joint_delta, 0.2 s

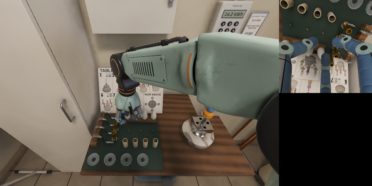R joints -35 8 96 -4 66 -41, 372 259 222, 0 4 -100, 24 97 4, 29, tips 0 -23 147, 20 11 146, -19 11 146. Torso joints 220. Base. Head 0 41. Camera 59 210 636, 75 0 -66, 0 -100 0

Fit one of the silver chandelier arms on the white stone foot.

R472530499498471358501t500500500i500500500m500500500 B500500500
